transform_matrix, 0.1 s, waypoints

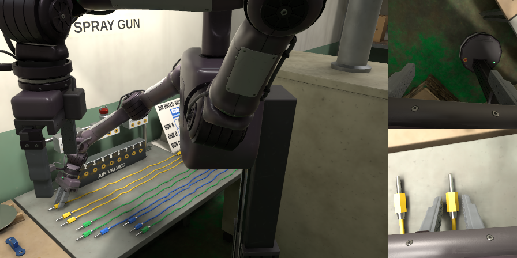R 624 -320 19, 37 34 -87, 67 -74 0, 29. L 332 391 604, 0 0 -100, 0 -100 0, 110. Base. Camera 170 815 846, -8 -91 -40, -100 7 3
right matrix: 0.646 0.669 0.367 0.624 0.579 -0.743 0.336 -0.320 0.498 -0.004 -0.867 0.019; gripper: 0.029
left matrix: 1.000 0.000 0.002 0.332 0.000 -1.000 -0.002 0.391 0.002 0.002 -1.000 0.604; gripper: 0.110
base: 0.000 0.000 0.000

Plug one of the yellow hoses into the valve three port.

right matrix: 0.646 0.668 0.369 0.626 0.579 -0.744 0.333 -0.320 0.497 -0.001 -0.867 0.016
left matrix: 1.000 0.000 0.003 0.331 0.000 -1.000 -0.003 0.390 0.003 0.003 -1.000 0.605
